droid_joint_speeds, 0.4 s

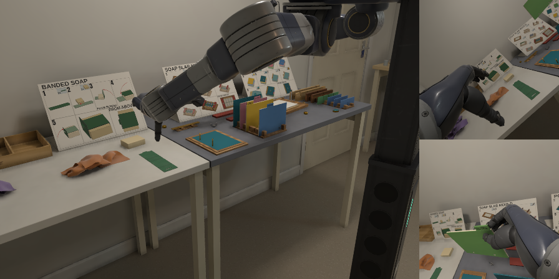R joints 0 77 74 73 -4 -95 -18, 643 -360 411, 40 73 -56, 91 -40 12, 0, tips 15 39 124, 20 54 125, 4 54 125, -13 52 121, -28 52 109. L joints 94 91 -121 95 13 28 61, 469 360 259, 47 -28 -84, -72 43 -55, 96, tips 15 12 123, 21 -106 124, 4 -106 125, -13 -107 122, -28 -104 102. Torso joints 750. Base. Camera -255 995 583, 58 -72 -38, -78 -62 -2

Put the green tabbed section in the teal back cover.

[0.00, 0.00, 0.00, 0.02, 0.00, -0.02, 0.00, 0.99, 0.000, 0.000, 0.000, 0.001, -0.002, -0.003, 0.000, 0.000, 0.000, 0.000, 0.000, 0.000, 0.000, 0.000, 0.000, 0.02, 0.01, 0.00, 0.02, 0.00, 0.00, -0.01, 0.00, 0.000, 0.000, 0.000, 0.000, 0.000, 0.000, 0.000, 0.000, 0.000, 0.000, 0.000, 0.000, 0.000, 0.000, 0.000, 0.000, 0.000, 0.000, 0.000]
